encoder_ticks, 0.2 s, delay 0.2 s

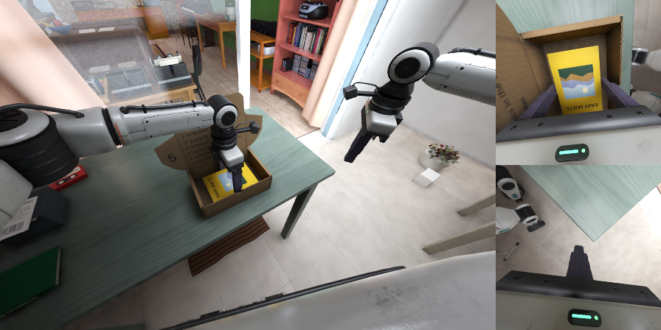R joints 107 73 -104 103 95 -91 -25, 427 -397 932, 0 0 -100, 82 -57 0, 0. L joints 90 3 -102 70 94 -79 -6, 493 -27 837, 0 0 -100, -96 -29 0, 109. Torso joints 332. Base. Head -12 49. Camera 146 -16 1299, 65 -14 -75, -21 -98 0
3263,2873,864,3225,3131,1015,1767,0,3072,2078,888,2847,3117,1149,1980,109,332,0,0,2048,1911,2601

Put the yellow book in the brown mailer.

3263,2873,864,3225,3131,1015,1767,0,3047,2074,880,2835,3099,1167,1977,125,332,0,0,2048,1910,2601
